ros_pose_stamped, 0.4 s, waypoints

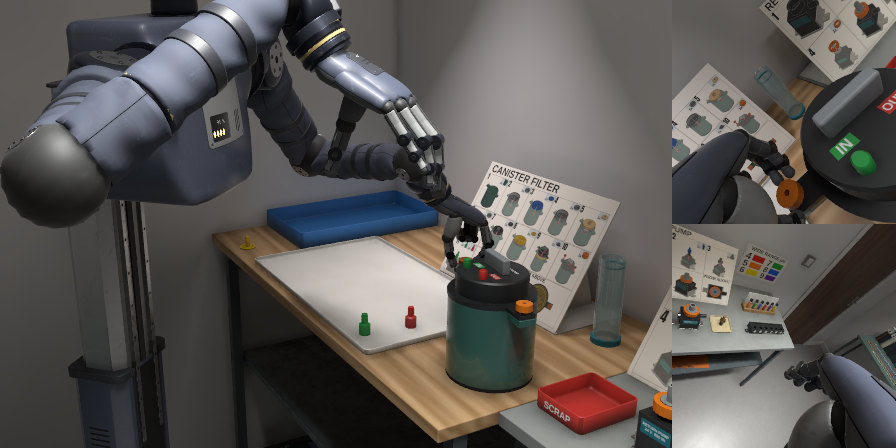R 447 -278 1362, 0 0 -100, 100 0 0, 96, tips 15 -12 123, 21 106 124, 4 106 125, -13 107 122, -28 104 102. L 457 336 1037, 0 0 -100, -89 -46 0, 33, tips 15 -23 125, 24 -70 126, 7 -70 125, -10 -40 66, -21 -40 59. Base. Camera 667 -1116 1578, -29 91 -31, 95 31 -1
right_pose: {position: {x: 0.4471, y: -0.2779, z: 1.3619}, orientation: {x: 0.707, y: 0.707, z: 0.000, w: 0.000}}
right_gripper: {position: 0.0960}
right_thumb: {thumb_x: 0.0149, thumb_y: -0.0120, thumb_z: 0.1231}
right_index: {index_x: 0.0211, index_y: 0.1056, index_z: 0.1242}
right_middle: {middle_x: 0.0039, middle_y: 0.1063, middle_z: 0.1253}
right_ring: {ring_x: -0.0125, ring_y: 0.1067, ring_z: 0.1216}
right_little: {little_x: -0.0281, little_y: 0.1044, little_z: 0.1022}
left_pose: {position: {x: 0.4574, y: 0.3358, z: 1.0367}, orientation: {x: 0.855, y: -0.519, z: 0.002, w: 0.002}}
left_gripper: {position: 0.0326}
left_thumb: {thumb_x: 0.0153, thumb_y: -0.0227, thumb_z: 0.1246}
left_index: {index_x: 0.0238, index_y: -0.0704, index_z: 0.1256}
left_middle: {middle_x: 0.0067, middle_y: -0.0702, middle_z: 0.1250}
left_ring: {ring_x: -0.0096, ring_y: -0.0399, ring_z: 0.0657}
left_little: {little_x: -0.0214, little_y: -0.0396, little_z: 0.0587}
base: {forward: 0.0000, left: 0.0000, turn_left: 0.000}

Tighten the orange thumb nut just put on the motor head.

right_pose: {position: {x: 0.4479, y: -0.2782, z: 1.3615}, orientation: {x: 0.707, y: 0.707, z: 0.000, w: 0.000}}
left_pose: {position: {x: 0.4588, y: 0.3351, z: 1.0373}, orientation: {x: 0.960, y: -0.278, z: 0.001, w: 0.000}}
left_gripper: {position: 0.0080}
left_thumb: {thumb_x: 0.0153, thumb_y: -0.0295, thumb_z: 0.1235}
left_index: {index_x: 0.0239, index_y: -0.0620, index_z: 0.1256}
left_middle: {middle_x: 0.0066, middle_y: -0.0624, middle_z: 0.1250}
left_ring: {ring_x: -0.0096, ring_y: -0.0400, ring_z: 0.0654}
left_little: {little_x: -0.0209, little_y: -0.0392, little_z: 0.0595}
